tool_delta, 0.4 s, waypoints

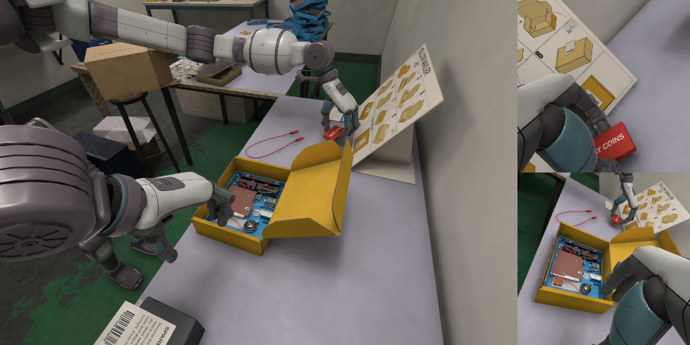R -131 356 221, -1 100 -1, 66 1 75, 80, tips 21 8 153, 30 108 155, 6 108 154. L 247 482 695, 0 100 1, -72 -1 69, 40, tips 22 -27 153, 30 -87 154, 5 -87 154. Base. Camera 533, -4 70 72, 100 5 0

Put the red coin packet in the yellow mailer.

R500500500500500500499t500500500i500501500m500500500 L500501461500500500485t501486497i500509498m500506498 B500500500
